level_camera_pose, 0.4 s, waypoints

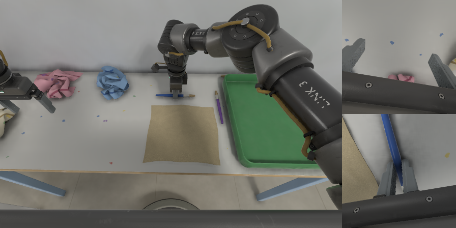R 20 555 496, 0 100 0, 2 0 100, 12. L -450 431 323, 0 100 0, -100 0 0, 110. Base. Head 0 55. Camera 568, 0 82 57, 100 0 0
R505639374500600500502500600012 L387608331500600500400500500110 B500500500 E500500

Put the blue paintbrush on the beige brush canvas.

R505634372500600500502500600010
